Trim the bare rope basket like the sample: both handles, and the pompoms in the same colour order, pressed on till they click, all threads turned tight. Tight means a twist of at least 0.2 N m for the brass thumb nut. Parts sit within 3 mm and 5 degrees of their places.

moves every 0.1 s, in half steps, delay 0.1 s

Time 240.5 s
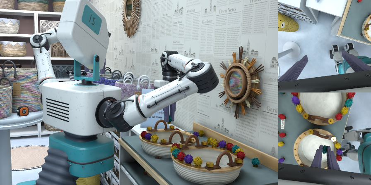C508 R527577570501600499405501467015e549517502 L440533655500600500570500429128e375496634

R396528558503530504500e474456581
R412536548503524504500e476468573
R439544533503514504500
R472546515501506503500
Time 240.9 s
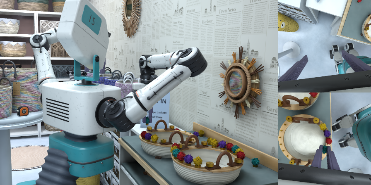C508 R506584581501600499401501488015e544510518 L440533656500600500570500429128e375496634

R493536505
R499518502502500501500
hold
hold
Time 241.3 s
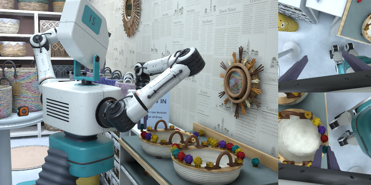C508 R504590582500600500401500489015e545511520 L440533655500600500570500429128e375496634

hold
R500512500
R502524501
R502524501
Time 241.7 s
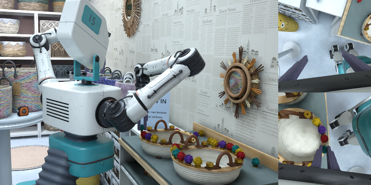C508 R504593582500600500401500489015e545512520 L440533655500600500570500429128e375496634

R499518502
R499518502
R500520500
R500524500
